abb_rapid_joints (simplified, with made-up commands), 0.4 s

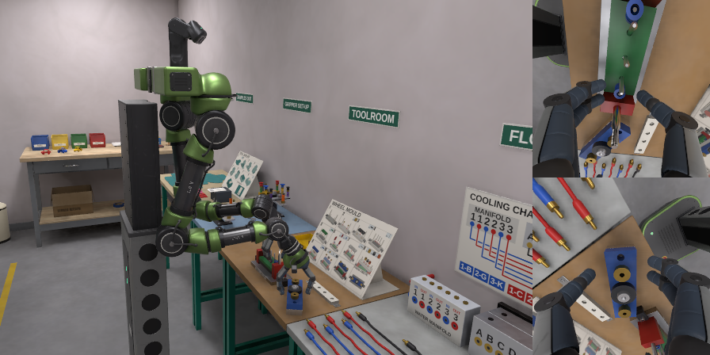R joints 14 -27 125 -11 -59 -162, 344 -304 940, 0 0 -100, -87 49 0, 73, tips 0 -45 145, 12 44 147, -12 44 147. L joints -46 -2 105 -30 -77 -130, 404 -40 943, -1 0 -100, 100 6 -1, 43, tips 0 31 145, 12 -29 146, -12 -31 147. Torso joints 762. Base. Camera -322 -1433 1660, 42 87 -24, 90 -43 2
T_ROB_R: MoveAbsJ [13.8,-27.2,125.2,-11.1,-59.2,-162.3], v10, fine, tool0;
T_ROB_R: g_MoveTo 72.5;
T_ROB_R: Set_thumb [0.0,-45.5,145.3];
T_ROB_R: Set_index [11.5,44.1,146.7];
T_ROB_R: Set_middle [-11.5,44.2,146.9];
T_ROB_L: MoveAbsJ [-46.3,-2.1,104.9,-30.1,-76.5,-129.9], v10, fine, tool0;
T_ROB_L: g_MoveTo 43.5;
T_ROB_L: Set_thumb [0.0,30.5,145.4];
T_ROB_L: Set_index [11.5,-29.0,146.5];
T_ROB_L: Set_middle [-11.5,-31.1,146.9];
Set_torso [761.8];
Set_base [0.0,0.0,0.0];

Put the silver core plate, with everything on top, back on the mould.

T_ROB_R: MoveAbsJ [13.6,-27.1,125.0,-11.6,-59.4,-161.5], v10, fine, tool0;
T_ROB_R: g_MoveTo 73.4;
T_ROB_R: Set_thumb [0.0,-46.0,146.1];
T_ROB_R: Set_index [11.5,44.5,146.7];
T_ROB_R: Set_middle [-11.5,44.5,147.0];
T_ROB_L: MoveAbsJ [-47.2,2.2,114.9,-27.0,-87.0,-140.4], v200, fine, tool0;
T_ROB_L: g_MoveTo 72.3;
T_ROB_L: Set_thumb [0.0,45.0,146.2];
T_ROB_L: Set_index [11.5,-44.6,147.0];
T_ROB_L: Set_middle [-11.5,-44.3,146.8];
Set_base [0.0,0.2,0.0];
